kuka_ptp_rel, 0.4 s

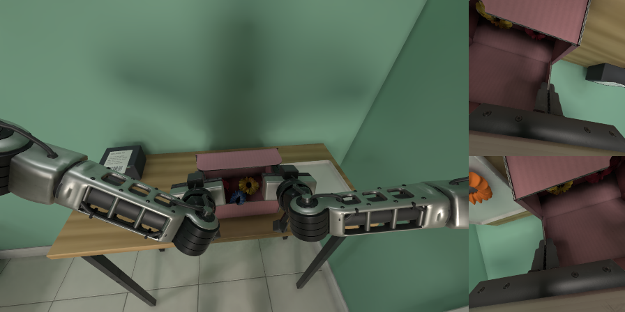R joints 58 50 -97 128 -14 -83 101, 466 -176 146, 92 -7 -39, 10 99 4, 2. L joints 85 13 -122 115 9 -95 125, 473 30 145, 92 1 -39, -3 100 -4, 2. Torso joints 449. Base. Camera 122 -12 529, 73 -11 -68, -14 -99 0

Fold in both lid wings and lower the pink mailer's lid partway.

R: PTP_REL {A1 -5.77, A2 -0.85, A3 -9.06, A4 -7.20, A5 -25.66, A6 -0.22, A7 8.82}
R: GRIP(0.0)
L: PTP_REL {A1 -8.05, A2 -2.78, A3 -8.97, A4 -5.43, A5 -19.42, A6 -7.82, A7 2.10}
L: GRIP(0.2)
